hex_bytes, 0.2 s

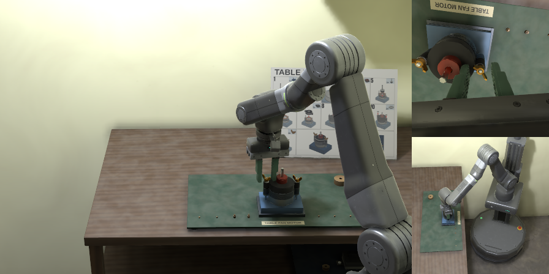R 167 996 1676, 0 100 0, -98 0 -21, 32. Camera 1965, 0 46 89, 100 0 0

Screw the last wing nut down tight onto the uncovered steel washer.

7FB7F97FE80F7F42A4B62
